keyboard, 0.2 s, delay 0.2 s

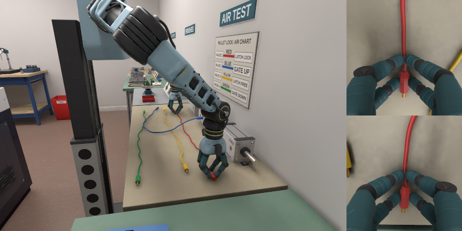R 128 402 562, 0 100 1, 98 0 19, 0, tips 19 -7 132, 19 9 132, -19 14 131, -19 -12 130. L 15 402 1223, 1 100 0, -97 1 -25, 0, tips 19 8 132, 19 -8 132, -19 -13 130, -19 13 131. Base. Camera 418, 0 33 94, 100 0 0

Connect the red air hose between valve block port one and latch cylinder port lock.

R> r8 w2 q2 L> d1 r7 s2 e2
